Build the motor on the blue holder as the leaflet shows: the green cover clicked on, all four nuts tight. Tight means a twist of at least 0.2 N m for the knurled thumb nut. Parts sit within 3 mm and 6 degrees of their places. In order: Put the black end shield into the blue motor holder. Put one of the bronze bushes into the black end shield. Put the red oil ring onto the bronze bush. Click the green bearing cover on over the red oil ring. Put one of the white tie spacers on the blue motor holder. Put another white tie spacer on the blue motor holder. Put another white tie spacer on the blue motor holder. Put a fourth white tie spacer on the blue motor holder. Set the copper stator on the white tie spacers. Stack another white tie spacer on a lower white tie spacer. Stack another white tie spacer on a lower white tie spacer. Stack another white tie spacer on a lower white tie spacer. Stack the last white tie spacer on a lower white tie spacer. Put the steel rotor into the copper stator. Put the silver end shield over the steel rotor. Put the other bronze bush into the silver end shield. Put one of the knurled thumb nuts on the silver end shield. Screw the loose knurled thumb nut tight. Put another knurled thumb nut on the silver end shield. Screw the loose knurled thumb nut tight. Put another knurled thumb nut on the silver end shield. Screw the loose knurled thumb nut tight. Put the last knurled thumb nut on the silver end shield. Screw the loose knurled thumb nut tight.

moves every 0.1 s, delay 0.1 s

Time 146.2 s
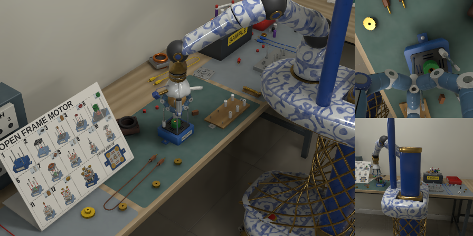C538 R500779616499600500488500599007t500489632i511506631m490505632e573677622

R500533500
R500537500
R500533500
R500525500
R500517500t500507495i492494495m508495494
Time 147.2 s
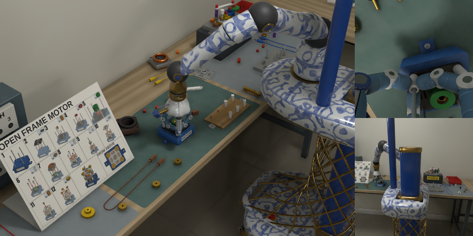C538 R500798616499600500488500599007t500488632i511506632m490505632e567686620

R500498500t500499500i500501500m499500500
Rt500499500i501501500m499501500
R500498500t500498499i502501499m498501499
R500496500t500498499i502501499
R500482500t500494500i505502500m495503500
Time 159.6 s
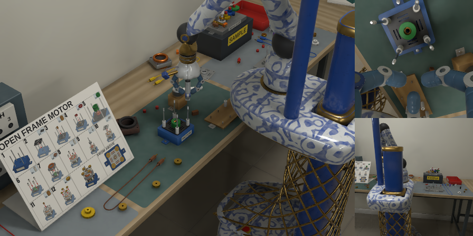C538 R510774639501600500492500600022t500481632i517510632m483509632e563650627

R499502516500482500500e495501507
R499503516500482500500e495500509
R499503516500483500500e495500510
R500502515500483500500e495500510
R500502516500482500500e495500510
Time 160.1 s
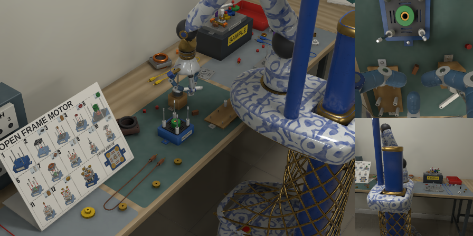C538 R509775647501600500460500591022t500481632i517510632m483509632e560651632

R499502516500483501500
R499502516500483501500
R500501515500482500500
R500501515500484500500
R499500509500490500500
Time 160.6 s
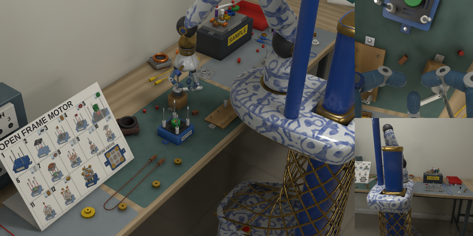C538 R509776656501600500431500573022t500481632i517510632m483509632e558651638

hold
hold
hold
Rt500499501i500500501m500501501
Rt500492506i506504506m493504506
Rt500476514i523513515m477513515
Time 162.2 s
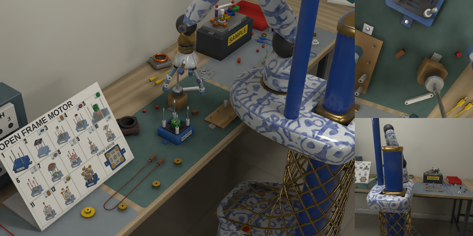C538 R508776659501600501424500565142t500419647i570541647m430540647e557651639

R492500526500482500500t500509500i490494500m510494500
R493500526500482500500t500505500i490495500m510495500
R493500526500482501500t500504500i496498500m504498500
R493499526500482501500t500504500i496498500m504498500
R492499525500482500500t500498500i499499500m501499500
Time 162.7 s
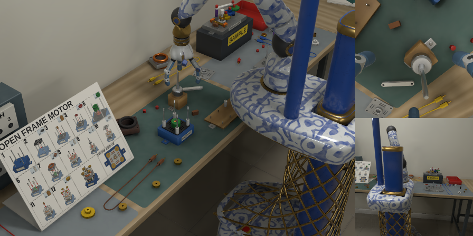C538 R504777673501600500407501536113t500435647i556532647m444532647e552653648

R492500525500482500500t500500501i491495501m509495501
R492499526500482500500t500501500i498499500m502499500
R493499526501482501500i498499500m502499500
R493499526501482501500t500509500i492495500m508495500
R493499525500482500500t500500499i501500499m499500499
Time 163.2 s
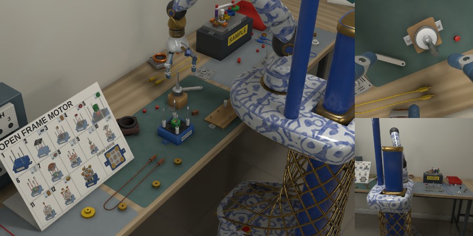C538 R499776689500600500400500498105t500437647i551530647m449530647e548656658

R492499526500482500500t500500499i503502499m497502499
R492499526500483501500
R493499526500482501500
R493499526500482500500
R492500525501482500500
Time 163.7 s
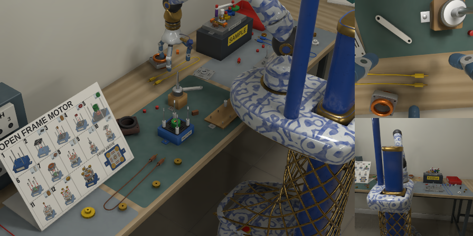C538 R495776703501600500407500464105t500439646i552531646m448531646e546660668

R492500525501482501500
R493500525500482501500
R493500525500483500500
R493501526500482500500
R492501525500482501500e495512515
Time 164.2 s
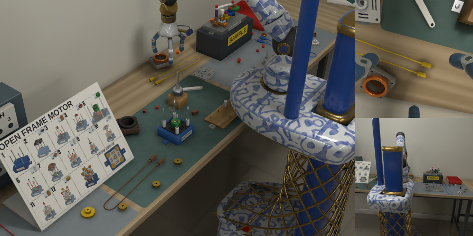C538 R491776717501600500424500434106t500439646i553531646m447531646e544666678

R493501526501482501500
R493502526501482500500
R492503525500483500500
R492504524500482501500
R493504525500482501500
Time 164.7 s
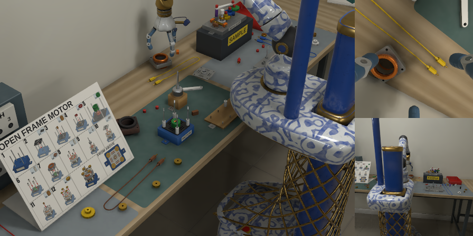C538 R487778731501600499451500413106t500439646i553531646m447531646e541674687

R493505525500482501500
R493508524501482501500
R493512522501482500500
R494516519500483500500
R496521514500485501500
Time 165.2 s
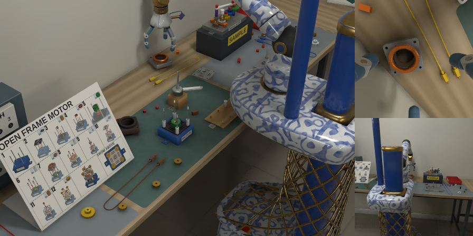C538 R483782744501600499484500401106t500439646i553531646m447531646e539687697

R498523507501488501500
R499515503501494501500
hold
R501500500500500500500
hold
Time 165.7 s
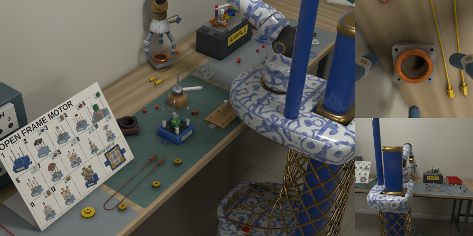C538 R482790747500600500499500400106t500439646i553531646m447531646e538691700

hold
R499517499
R498534499
R498534500
R499524501
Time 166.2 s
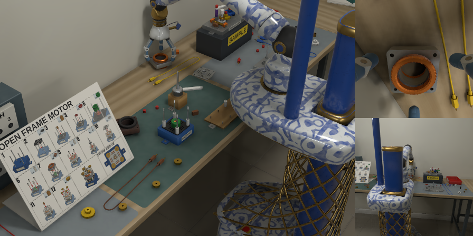C538 R482801747501600499499499400106t500439646i553531646m447531646e536698701

R501512500
R501504500
hold
hold
Rt500507500i495497500m505497500
hold
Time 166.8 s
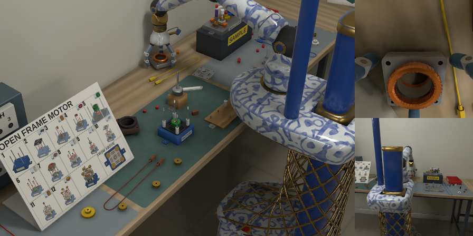C538 R482804747500600500499500400106t500439646i553531646m448531646e536700702

Ri495497500m505497500
Rt500501500i495497500m505497500
Ri495497500m505497500
Rt500501500i495497500m505497500
Rt500503500i500499500m505497500
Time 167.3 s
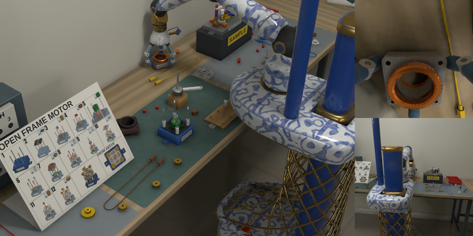C538 R482804747500600500499500400091t500445646i546527646m455526646e536700702

Rt500504500m504497500
Rt500504500m504497500
Rt500500501m504497500
Rt500501500m501500500
Rt500512499i485491499m513493498
R500500500t500524496i472484495m526485493
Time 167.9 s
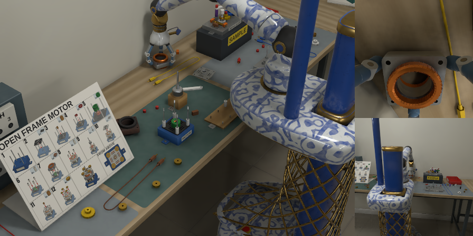C538 R482804747500600500499500400084t500449647i546526646m461523646e536700702

Rt500531493i462478488m535480486
hold
Ri465477488
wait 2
R501489500
R501477500
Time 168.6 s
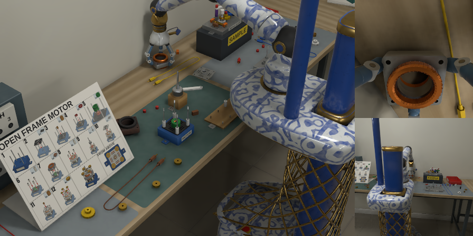C538 R482803747501600499499499400077t500451646i543527646m465520646e536699702

R500463499501498501500i466475488m530483487
R500451497500496500500t500529493i466474488m525486490
R501447494500495499500
R501447490500494500500i467473488
R501450482500494500500e508468483
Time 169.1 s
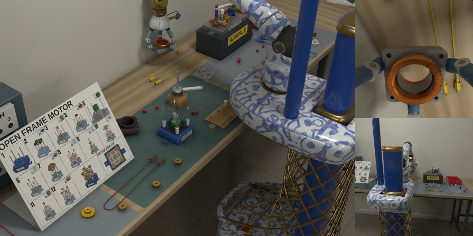C538 R482780744500600500506500400075t500451646i542527646m468518645e541684697

R502452477500494500500i468472488m525487490
R503457470499493500500
R505461466499493499500
R506466461500493499500i468471487
R508470458500494499500
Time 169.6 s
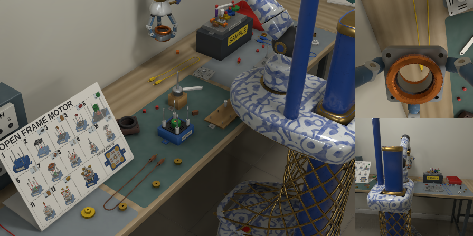C538 R484759728500600501518501402075t500451646i543526646m469518645e548666685

R511475457499494499500
R511480460499494500500i469471488m523487491
R507487474500496500500
R503494491
hold
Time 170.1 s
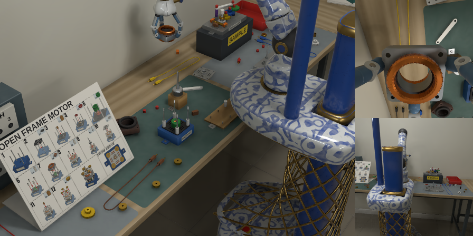C538 R488751712499600501526501403075t500451646i544526647m470519645e555657676

Rt500529493m521487491
hold
B498503500
Rm520488492 B494507500
B490511500
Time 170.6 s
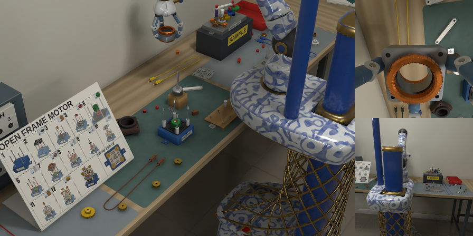C538 R488751711500600500526500403075t500450646i544525647m470518645e555657676

B486516501
Ri469470488m519488493 B482520501
B479524500
B476527500
B473530501
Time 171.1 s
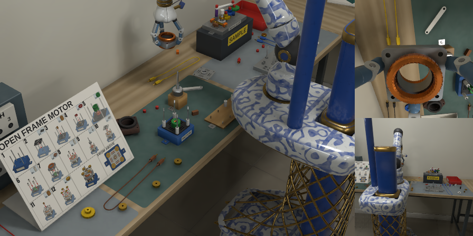C538 R489751695500600500526500403075t500450646i545525647m470518646e556657659

Ri469470487m518489493 B471532501
B471533500
Rt501529493m517489494 B471533501
B470534501
B470534501
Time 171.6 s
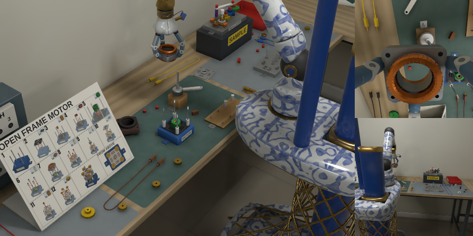C538 R490751670500600500526500404075t500450646i545525647m469519646e557657635

B471532500
Rt501529493m516489494 B474529500
B476527501
B480523501
Rt501529493i469469487m515489495 B483520500
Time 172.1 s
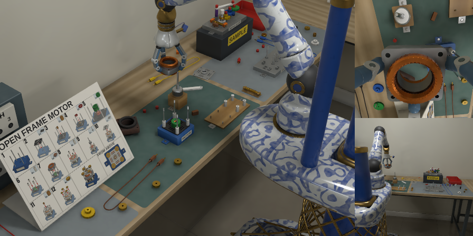C538 R491751650500600500527500404075t500450646i545525647m469518646e558657617

B486515500
B490511500
Rt501529493i470469487m514490495 B495506500
hold
hold
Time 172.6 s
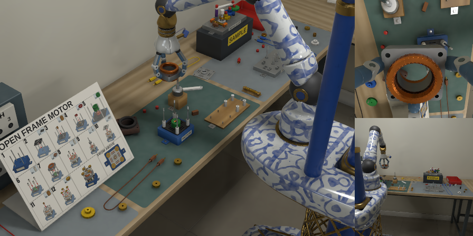C538 R491751642500600500527500404075t500450646i545525647m469518646e559657607

hold
Rt501529493m513490495
hold
hold
R508504480500497500500
R514514462500495500500
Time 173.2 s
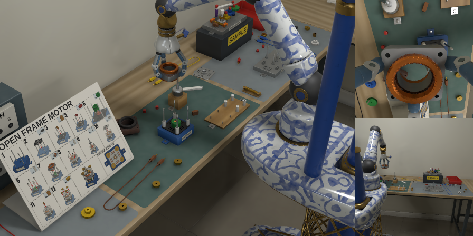C538 R492752642500600500527500404075t500450646i545525647m469518646e560656606

R515524460501494500500t501530493i469469486m512491495
R512532470500494499500
R506533483500496499500
R502527493500497500500t501530493i470469487
R501513499
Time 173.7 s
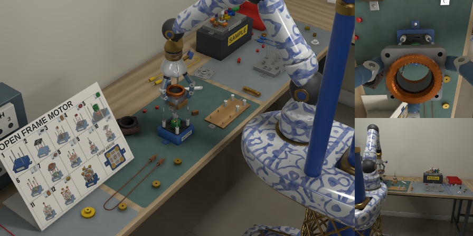C538 R497768626500600501536501407075t500450646i545525647m469518646e558656604

R501502500
R501497500
hold
hold
hold
hold
